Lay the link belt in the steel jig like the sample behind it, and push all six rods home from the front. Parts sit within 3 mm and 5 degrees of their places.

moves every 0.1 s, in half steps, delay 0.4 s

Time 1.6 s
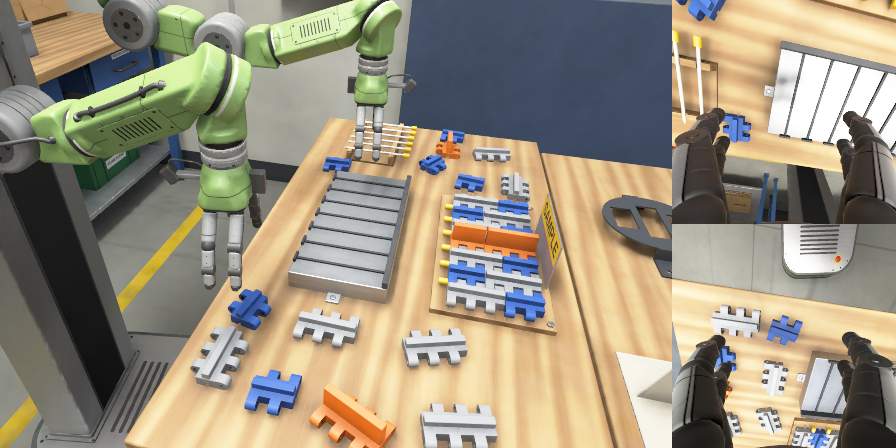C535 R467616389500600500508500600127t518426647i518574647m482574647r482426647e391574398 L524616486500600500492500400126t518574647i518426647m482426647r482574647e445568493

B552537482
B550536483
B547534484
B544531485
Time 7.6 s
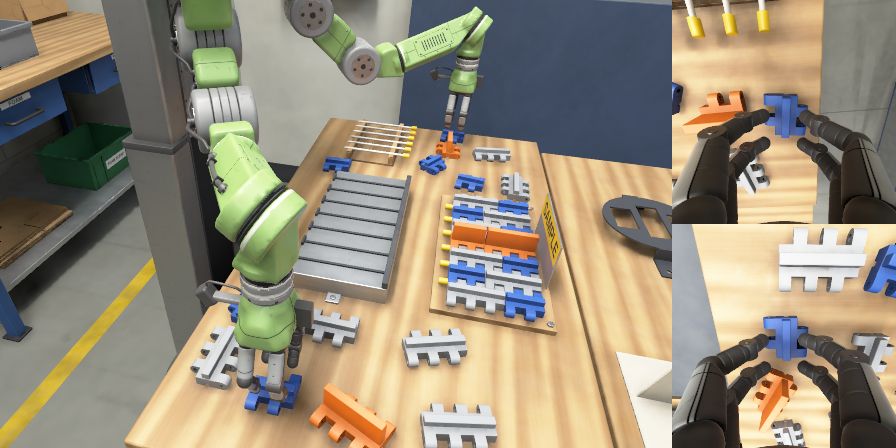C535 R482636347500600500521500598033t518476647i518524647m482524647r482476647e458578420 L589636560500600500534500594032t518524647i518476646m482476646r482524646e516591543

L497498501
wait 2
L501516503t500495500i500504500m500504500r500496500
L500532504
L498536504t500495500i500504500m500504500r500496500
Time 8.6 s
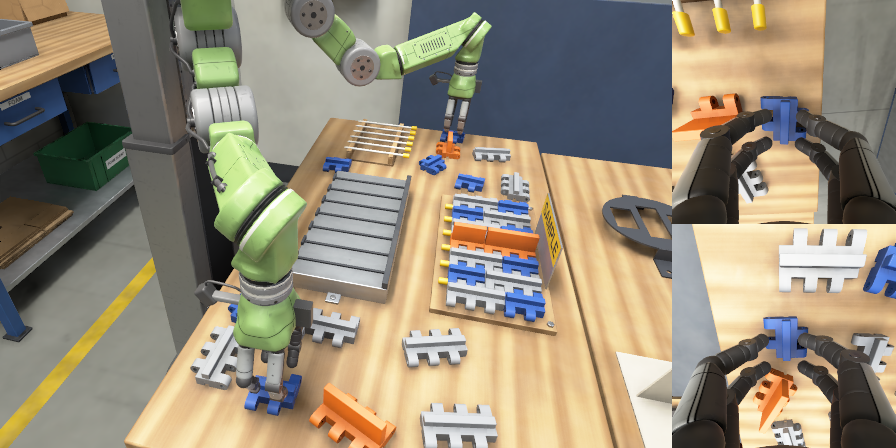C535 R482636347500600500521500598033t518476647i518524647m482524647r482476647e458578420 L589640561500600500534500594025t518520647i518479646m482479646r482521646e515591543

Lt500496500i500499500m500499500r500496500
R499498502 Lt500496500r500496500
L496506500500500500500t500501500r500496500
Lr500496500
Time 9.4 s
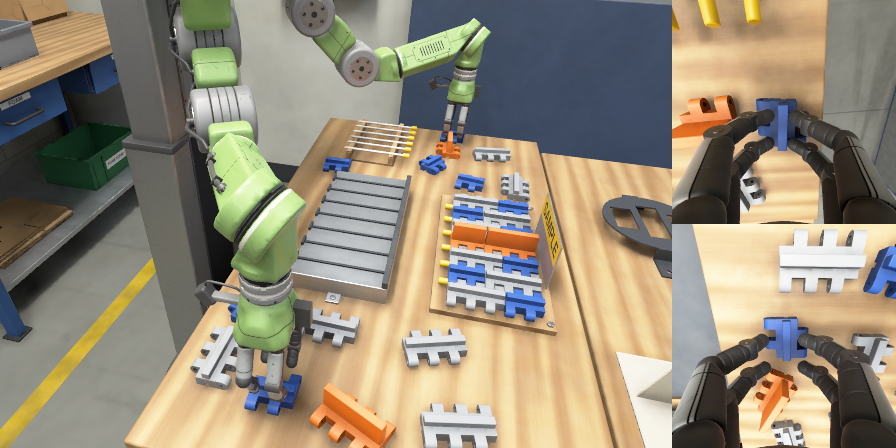C535 R482636347500600500521500598033t518476647i518524647m482524647r482476647e458578420 L589643561500600500534499594015t518513646i518482646m482481646r482512646e515592543

Lt500495498i500507498m500508497r500493497
Lt500495498i500508498m500509497r500492497
Li500509497m500510496r500491496
Lt500494498i500511497m500512496r500489496
Lt500494497i500507497m500514495r500488495
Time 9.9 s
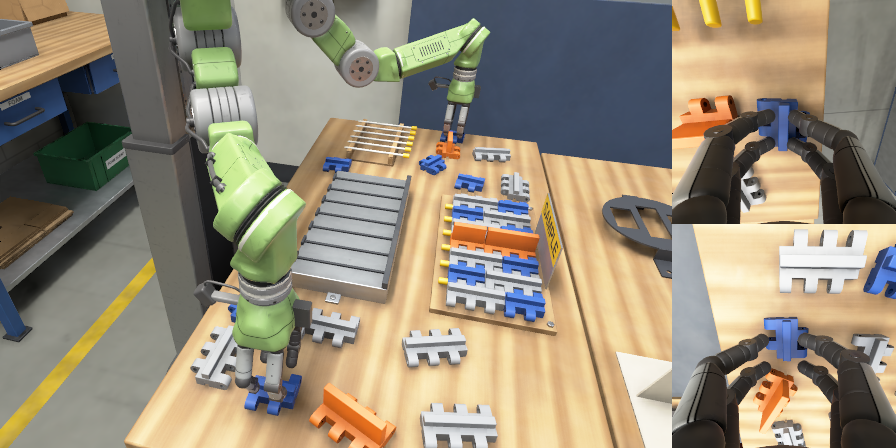C535 R482636346500600500521500598033t518476647i518524647m482524647r482476647e458578420 L589643561500600500534500594013t518512646i518482646m482482646r482511646e515592543

Lt500493497i500508497m500516494r500487495
L497500501t500492496i500509496m500517493r500486494
L497478501
L496450498
L491428487
L483424471
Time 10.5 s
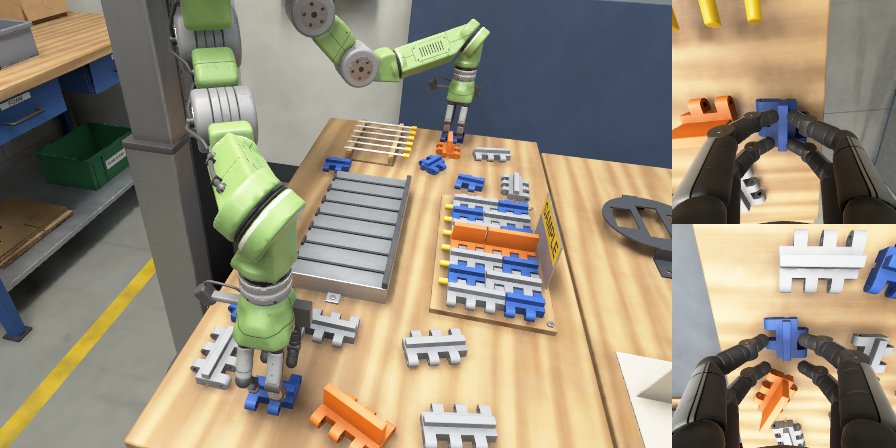C535 R482636346500600500521500598033t518476647i518524647m482524647r482476647e458578420 L589643561500600500534500594008t518510645i518486645m482482646r482511645e515592543

L470436443500498500500
L458458414499496502500
L449478396499496502500
L446494388499496502500
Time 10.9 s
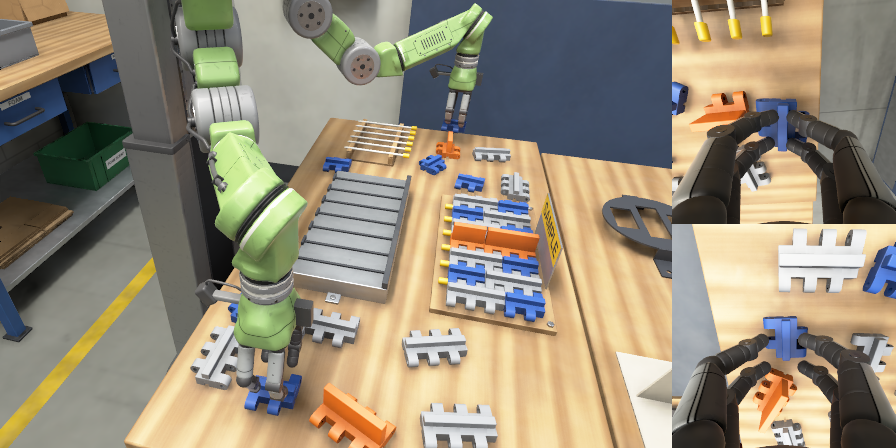C535 R482635347500600500521500598033t518476647i518524647m482524647r482476647e458578420 L588632559501600500534500594007t518510645i518486645m482482646r482510645e515590543

L445500386499496502500
L443500386499496502500
L442500388499496502500
L439500389497496501500
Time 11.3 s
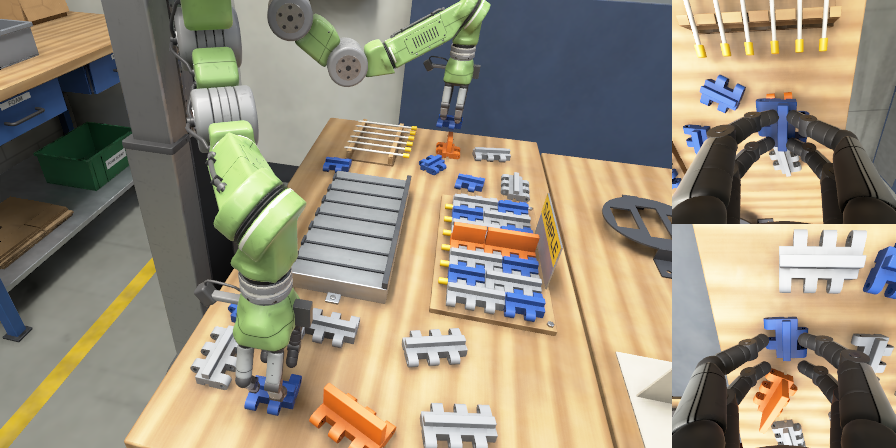C535 R482636347500600500521500598033t518476647i518524647m482524647r482476647e458578420 L579624540501600500532499595007t518510645i518486645m482482646r482510645e508589536

L433500393497496501500t500493497i500510496m500518492
L427500396497496501500
L422500401497496501500
L417500407
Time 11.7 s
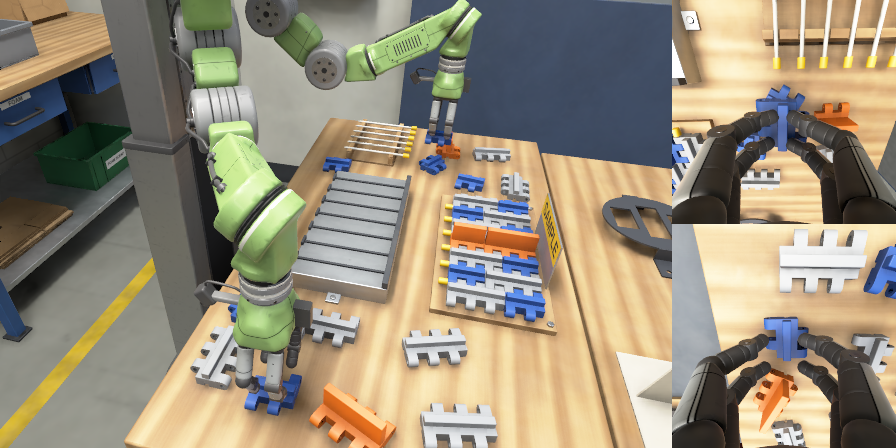C535 R482636346500600500521500598033t518476647i518524647m482524647r482476647e458578420 L567624515500600501529499596007t518510645i518486645m482482646r482510645e497589530

L416500418497496501500
L421504429
L441512448499498502500
L462516465
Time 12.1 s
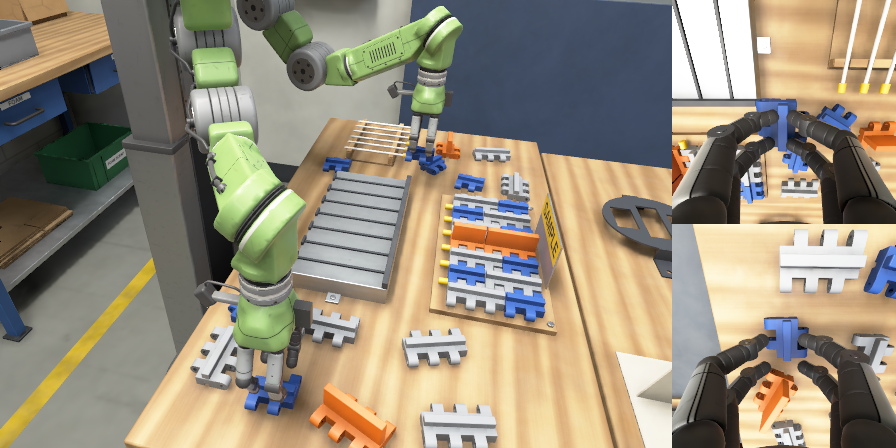C535 R482636346500600500521500598033t518476647i518524647m482524647r482476647e458578420 L551624492500600501526499597007t518510645i518486645m482482646r482510645e489589527

L481510484
hold
hold
hold
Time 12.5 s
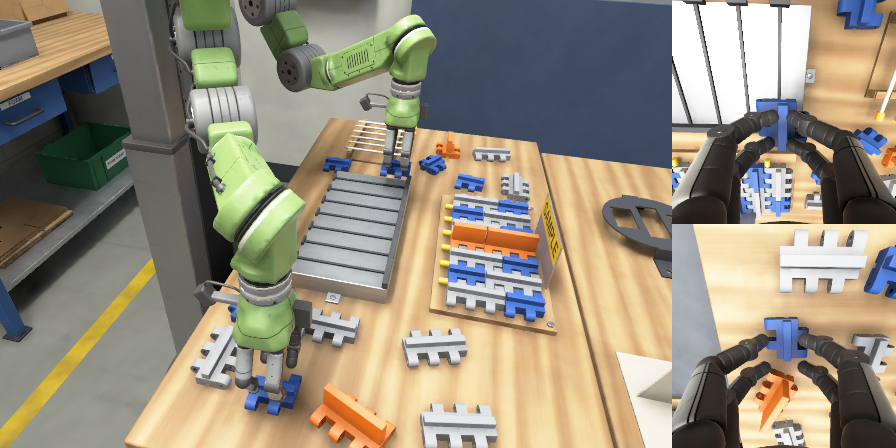C535 R482636346500600500521500598033t518476647i518524647m482524647r482476647e458578420 L536626478500600501524499597007t518510645i518486645m482482646r482510645e483591526

L497502505
L498508508499502497500
L498514508e494506504
L500518504e496502504
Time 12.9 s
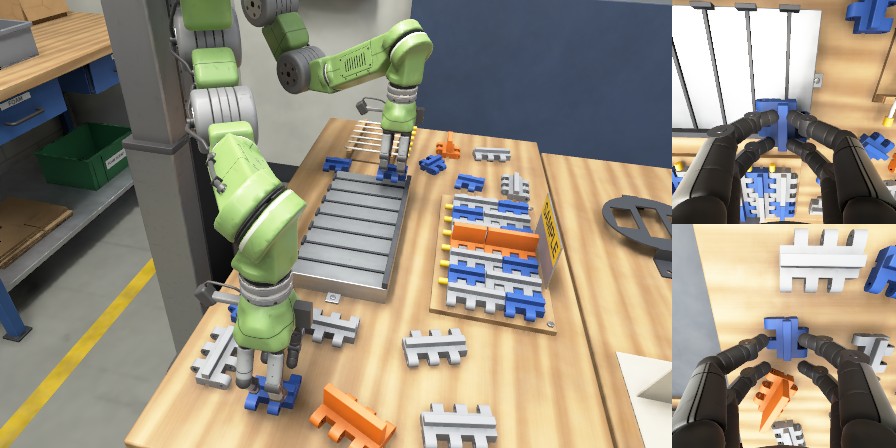C535 R482636346500600500521500598033t518476647i518524647m482524647r482476647e458578420 L535627477500600500524500597007t518510645i518486645m482482646r482510645e483592526

L498522504e496504503
L498520504500500500500e496506503
L498516504e496504503
L497512501e496500503
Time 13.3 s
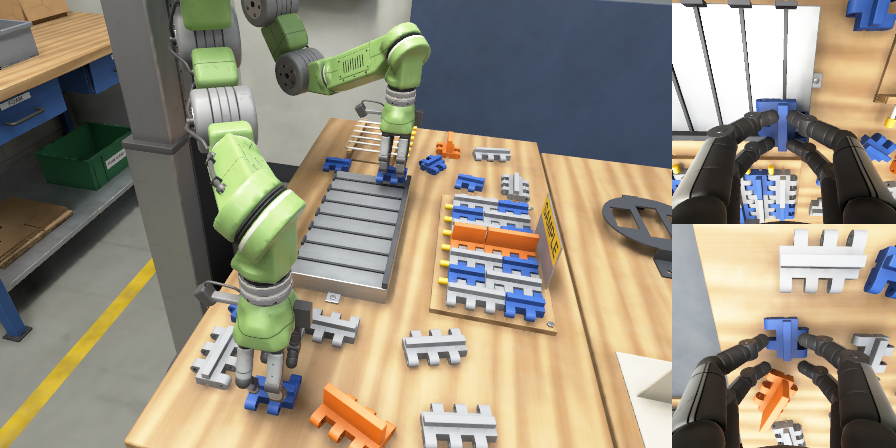C535 R482636346500600500521500598033t518476647i518524647m482524647r482476647e458578420 L535629478501600500525500597007t518510645i518486645m482482646r482510645e482593527

L497506501e498500504
Le499500502
hold
hold
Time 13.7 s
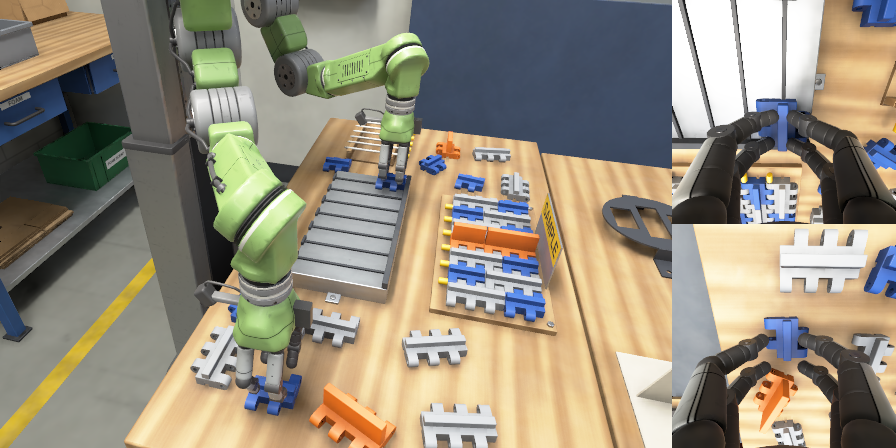C535 R482636346500600500521500598033t518476647i518524647m482524647r482476647e458578420 L535633478501600500525499597007t518510645i518486645m482482646r482510645e481594528

R497514505t500505500i500495500m500495500r500505500 Lt500497499i500505498m500510496r500493497
R497530510500502500500 L499498502t500499500i500501500m500499500r500499500
R496534509t500505500i500495500m500495500r500505500 Lt500501500i500499500r500501500
R497530505t500505500i500495500m500495500r500505500 L499496502t500502500i500499500m500498500r500502500
R499516502t500505500i500495500m500495500r500505500 L499486502t500503500i500498500m500497500r500502500
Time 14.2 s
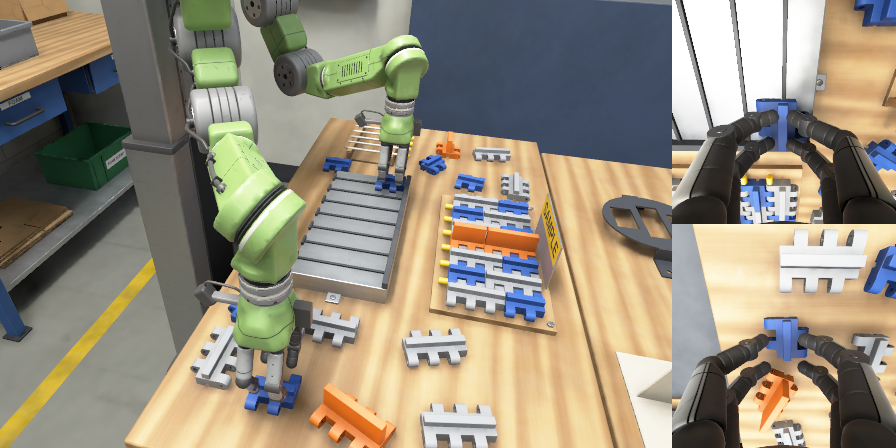C535 R482636346500600500521500598032t518476647i518524647m482524647r482476647e458578420 L535634478501600500525499597007t518510645i518486645m482482646r482510645e481594528

R499504502t500505500i500495500m500495500r500505500 L499472502t500503500i500497500m500496500r500503500
Rt500505500i500499500m500499500r500502500 L499466502t500509500i500492500m500493500r500510500
Rt500505500i500500499m500500499r500501500 L497470501t500509501i500493501m500496500r500510501
Rt500501499i500498499m500499499r500502499 L498482499t500508501m500499500r500508501
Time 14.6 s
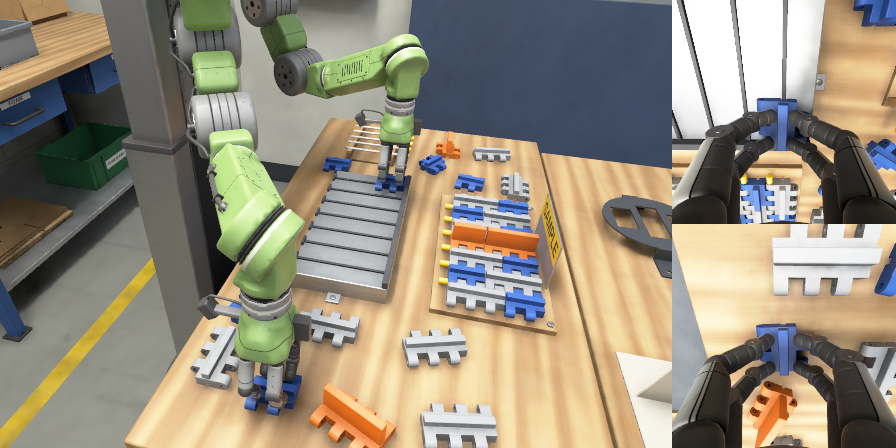C535 R482643348500600500522500598019t518483647i518518647m482518647r482482647e458581421 L535633478501600500525500597011t518512645i518485645m482480646r482512645e481594528

Rt500504497i500491497m500492497r500508497 Lr500504501
Rt500505498i500489497m500490498r500509497 L499498502r500502500
Ri500489497m500492498r500508497
Rt500505498m500492497r500508497 Lr500501500
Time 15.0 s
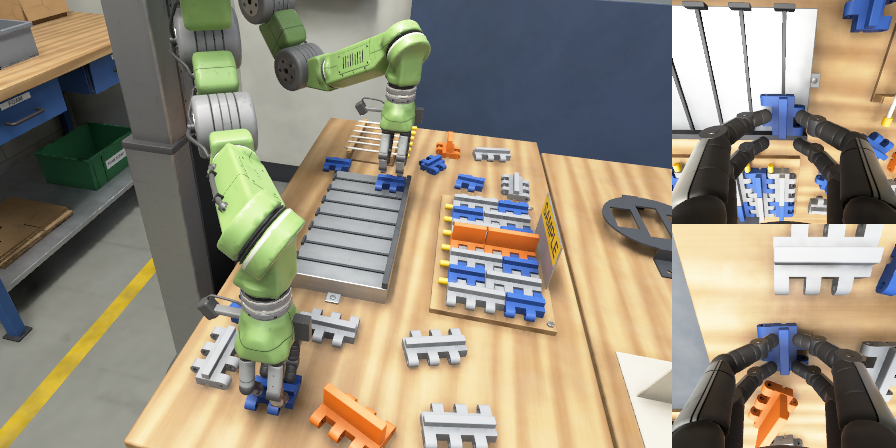C535 R482643347500600500522500598014t518488647i518518647m482516646r482484647e458581421 L535627478501600500525500597027t518521646i518478646m482475646r482521646e482590528

Rt500506497i500492497m500490496r500509496
R499500502t500507497i500490497m500489496r500510496 L503500504
R499478502i500489496m500488495r500511495 L521498517
R501452503t500508497i500488496m500487495r500513495 L543496535500496500500
R508430506t500509496i500487495m500486494r500514494 L565496553500494500500
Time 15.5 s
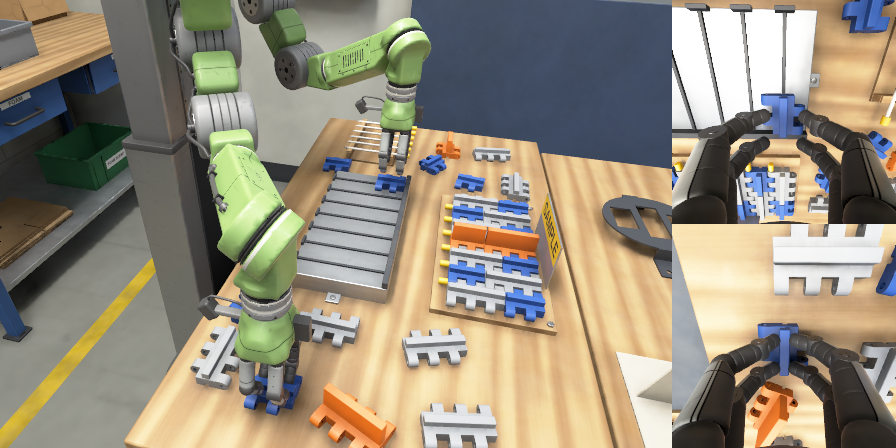C535 R482643348500600500522500598009t518489646i518513646m482512645r482488645e458581421 L535626478501600500525500597030t518523646i518477646m482476646r482523646e482590527

R521424515 L581498565500494500500
R547436530 L591498572500494500500
R572454543 L593498573501494498500
R589476554 L595500574501492498500
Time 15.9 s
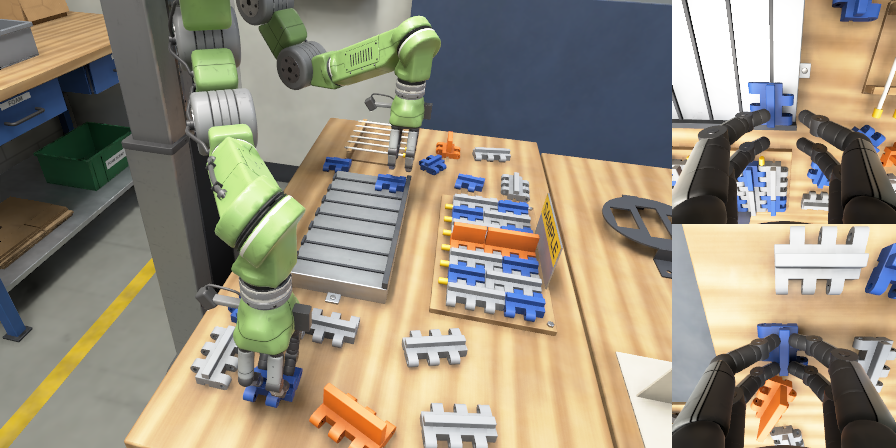C535 R482636348500600500522500598008t518489646i518513646m482511645r482488645e458580421 L542626483500600500523500597030t518523646i518477646m482476646r482523646e483589527

R598490558 L595500574501492498500
R600498559 L596498572501492498500
R603498558 L594498572501492498500
R602500560 L593498573501494498500
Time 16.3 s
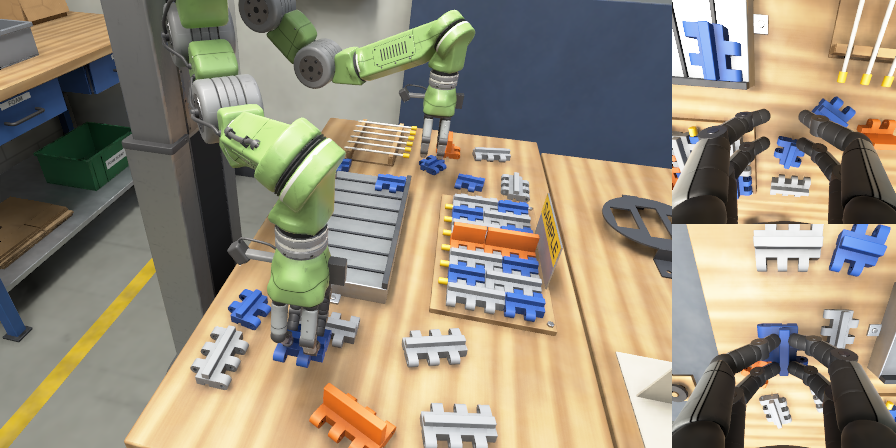C535 R494624355500600499522501598008t518489646i518512646m482511645r482488645e460575422 L562626498500600500518500598030t518523646i518477646m482476646r482523646e493588526

R602498560501502498500 L593498573501494498500
R602498560e546496494 L590500570499492497500
R602498560 L586504565499492497500
R600498559 L572516556
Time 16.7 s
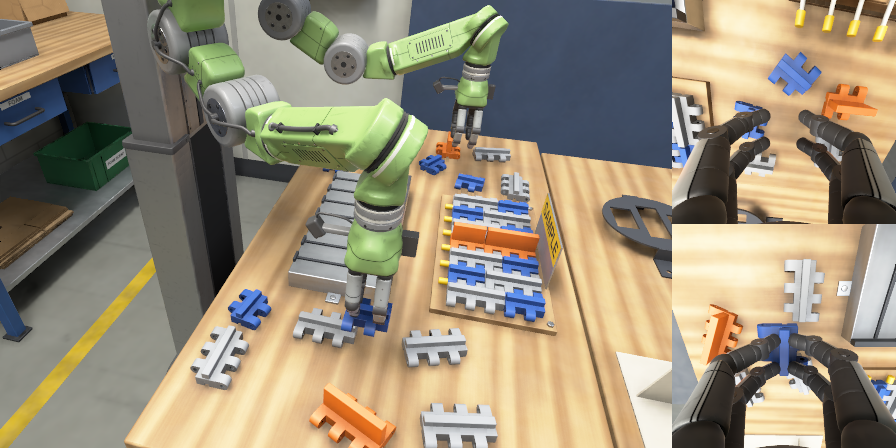C535 R517624367499600500522501598008t518489646i518512646m482511645r482488645e465576423 L583626514499600500512500599030t518523646i518477646m482476646r482523646e508585527

R600498559e533502496 L556526544501496498500e546456516
R595498565 L532536525
R581498574 L512536508
R537500588 L500524500
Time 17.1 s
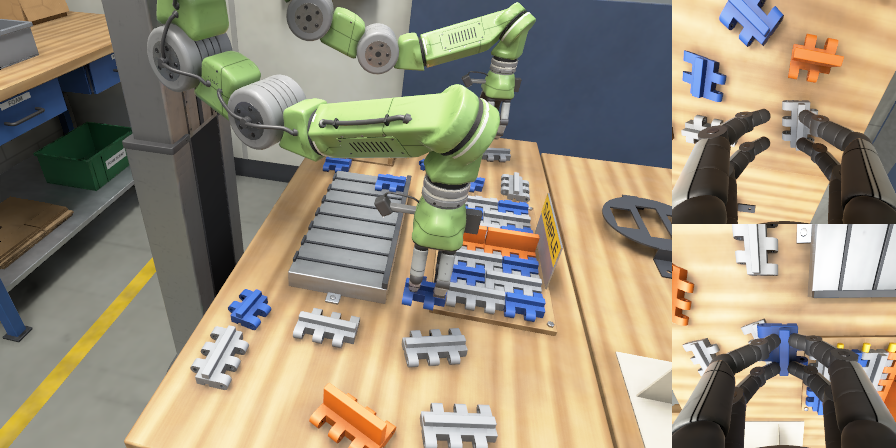C535 R540624381499600500523501597008t518489646i518512646m482511645r482488645e475576422 L603627529499600499507501600031t518523646i518477646m482476646r482523646e526580531

R485498597501502498500 L498504499
R439498590
R411498576
R402500567
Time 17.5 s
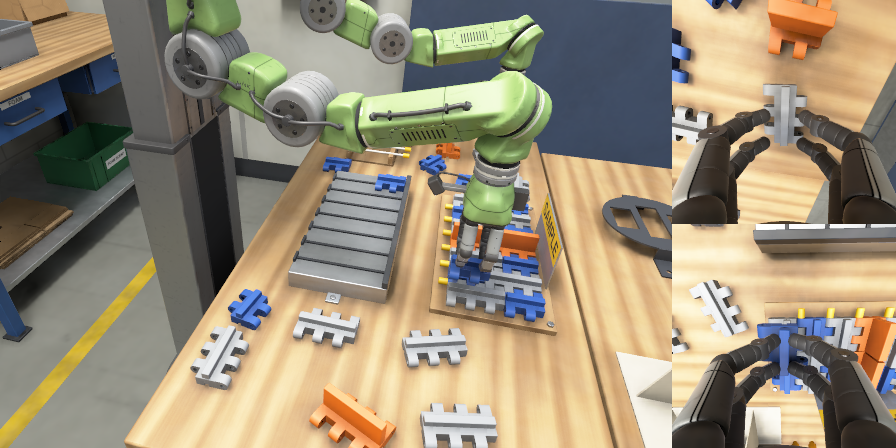C535 R559624396499600500522501597008t518489646i518512646m482511645r482488645e488574423 L610635534499600500506500600031t518523646i518477646m482476646r482524646e533574534

R402502563
R409504557
R420506549
R438510538
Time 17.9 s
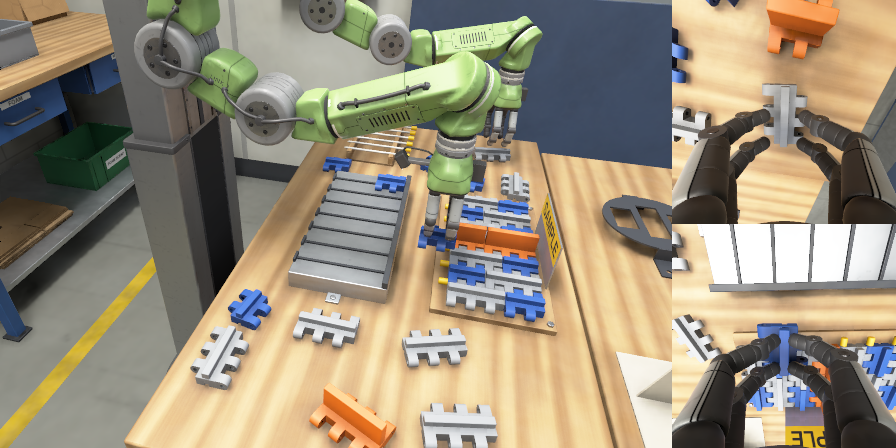C535 R545624415500600499524501597008t518489646i518512646m482511645r482488645e475578432 L609635534499600500506500600031t518523646i518477646m482476646r482524646e532575534

R458514526
R479512512
hold
hold
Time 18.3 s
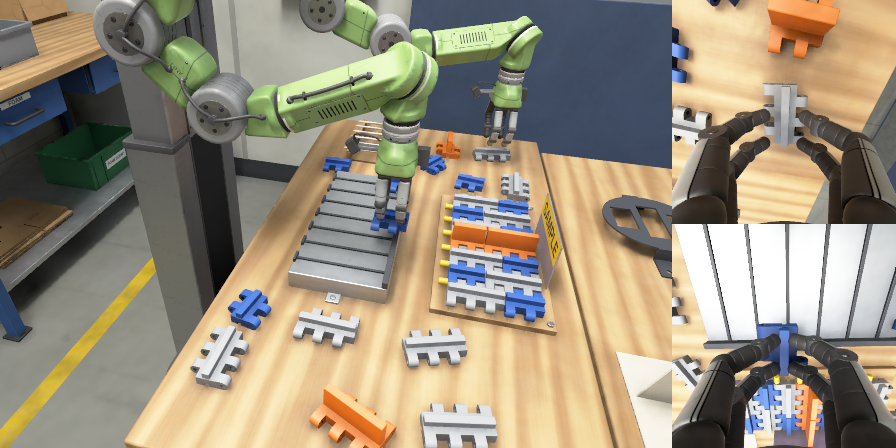C535 R527624427500600499523500597008t518489646i518512646m482511645r482488645e454581437 L610635534499600500506500600031t518523646i518477646m482476646r482523646e533575534

hold
hold
hold
R496506498502498501500
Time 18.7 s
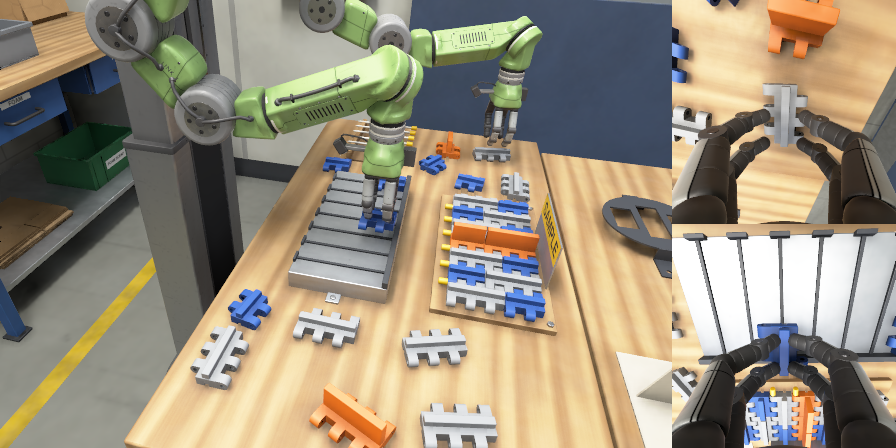C535 R523626430500600500523500597008t518489646i518512646m482511645r482488645e449582438 L610635534500600500506500600031t518523646i518477646m482476646r482523646e533575534

R496512496502496501500
R497516496503496499500i500488495m500485493r500513495e497500501 Le503500499
R498518499
R498520499500500500500
R498520499
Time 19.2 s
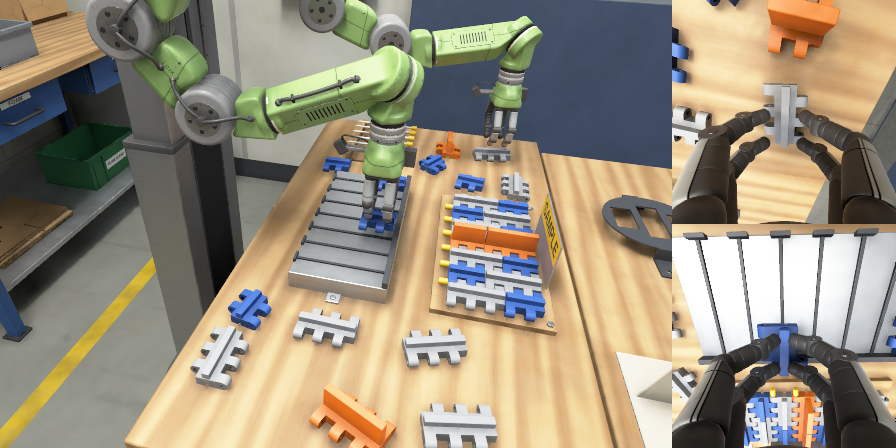C535 R523627430499600500523500597008t518489646i518512646m482511645r482488645e449582438 L610635534500600500506500600031t518523646i518477646m482476646r482524646e533575534

R497516501
R498512499
hold
hold
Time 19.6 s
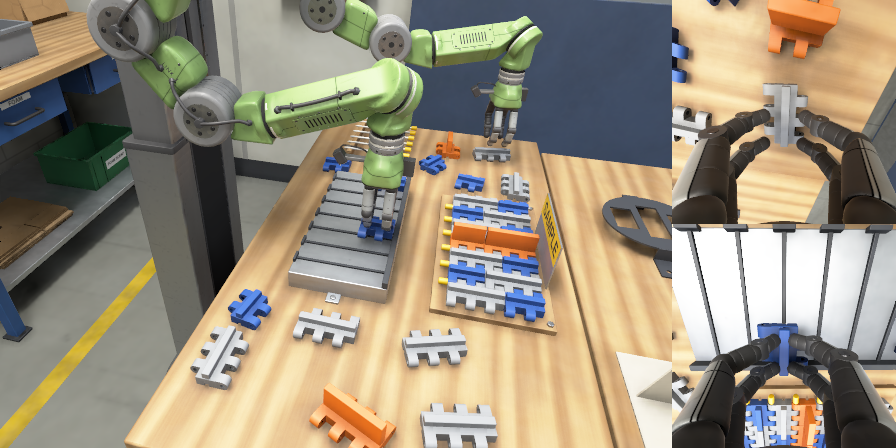C535 R523631429499600501521499598008t518489646i518512646m482511645r482488645e448583438 L610635534499600500506500600031t518523646i518477646m482476646r482524646e533575534

hold
Rt500505498i500494498m500492497r500507497 L497516501501500498500t500496500i500504500m500505500r500495500
Rt500499500i500499500m500499500r500501500 L497532501
Ri500501500m500501500r500499500 L497536501t500496500
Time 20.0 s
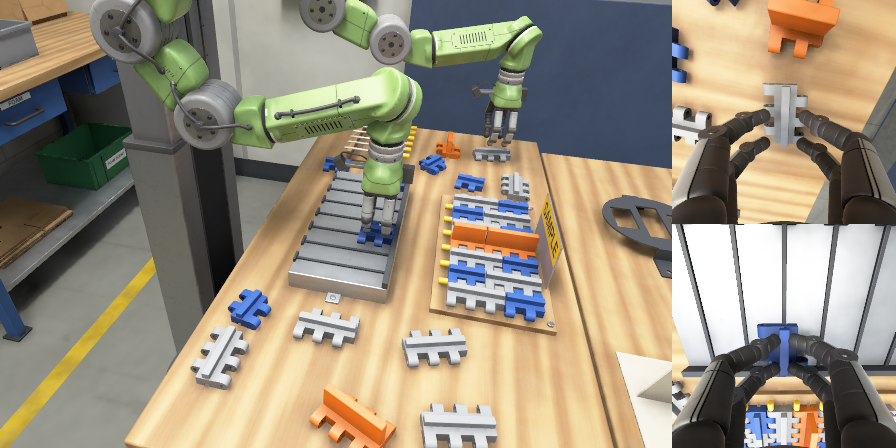C535 R523634429499600501521499598008t518489645i518512646m482511645r482488645e448584438 L610635534500600500506500600031t518523646i518477646m482476646r482524646e533575534

R497496501t500498500i500502500m500501500r500498500 L497530501t500496500i500504500m500505500r500495500
R497486501t500498500i500502500m500502500r500498500 L497516501t500496500i500504500r500495500
R498472499t500498500i500503500m500502500r500497500 L498504499t500496500i500504500m500504500
R498466499t500491500i500508500m500509500r500491500 Lt500496500i500504500m500504500r500501500
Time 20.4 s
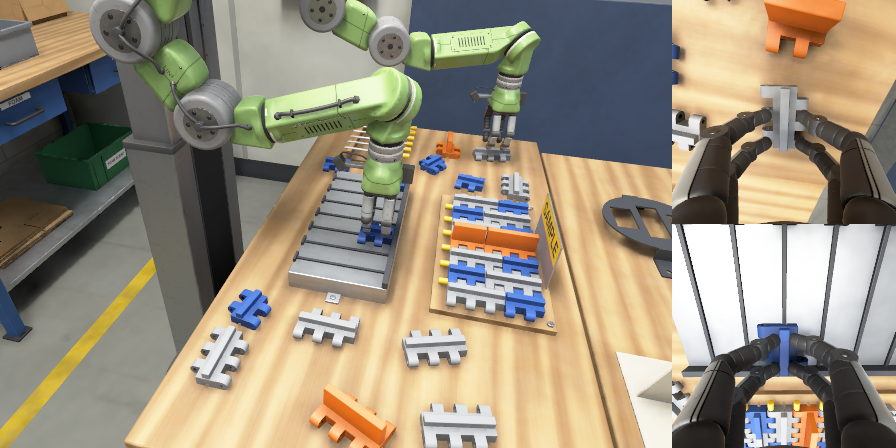C535 R523634429499600501521499598009t518489646i518513646m482512646r482488645e448584438 L610639534500600500506500600025t518521646i518479646m482479646r482520646e532576534

R500470500t500491500i500508500m500509500 Lt500496500i500499500m500499500
R500482500m500508501r500494501 Lt500496500m500499500
Rt500497501r500497501 Lt500499499i500503499m500504499r500496499
Lt500495498i500510497m500511497r500490497
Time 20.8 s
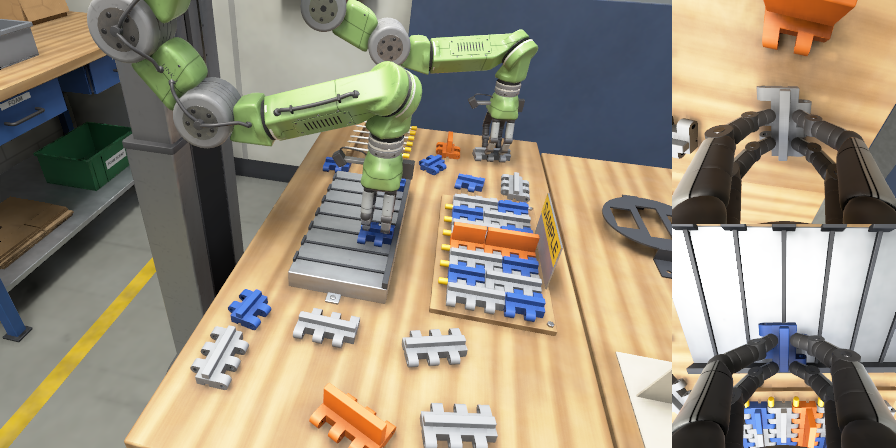C535 R523631429499600501521499598014t518486646i518515646m482514646r482485646e448583438 L610643534501600500506500600017t518516646i518483646m482483646r482517647e532577534

Lt500494497i500512496m500512496r500489496
L496504500i500510497m500510497r500491497
Lt500494498i500510497m500509497r500492497
R501498498 L496498500t500493497i500511496m500510496r500491496
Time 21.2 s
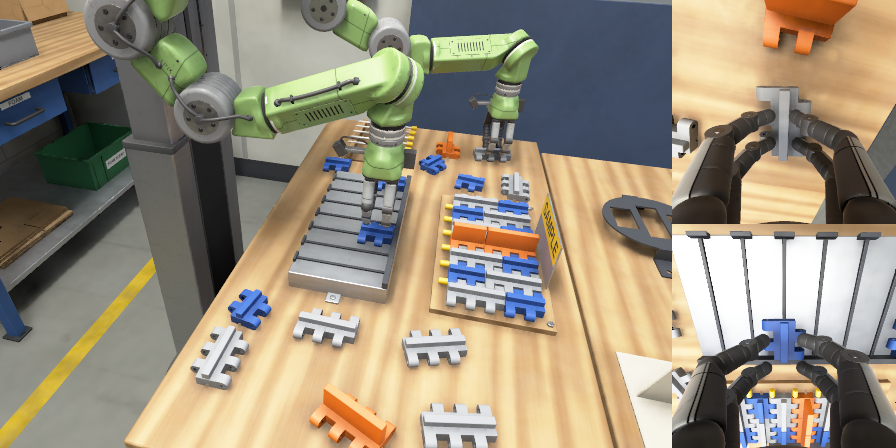C535 R523627429499600501521499598030t518477646i518523646m482523646r482477646e449581438 L610643534501600500506500600014t519513646i518483646m482483646r482517646e532577534

R521496486500498500500 L496478500t500492497i500512495m500511495r500489496
R544494470 L496452500t500491496i500513495m500512495r500488495
R565494454500496500500 L489430495
R581496440499494497500 L475424487500502500500
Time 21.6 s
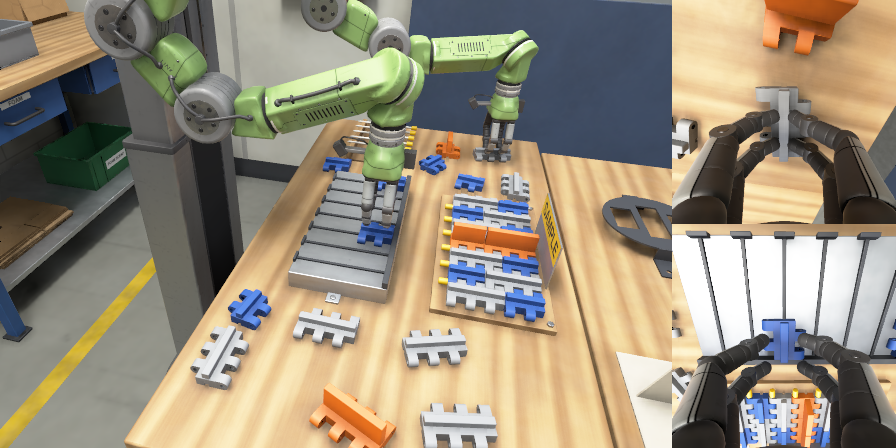C535 R523627429499600501521499598031t518477647i518523646m482523647r482477647e449581438 L610643534500600500506500600008t519511645i518488645m482488645r482512645e532577534

R581498422499494497500 L451436473
R569498407498494499500 L425454458499504502500
R548496394499494497500 L403474447499506502500
R527496384497494496500 L394488443499506502500
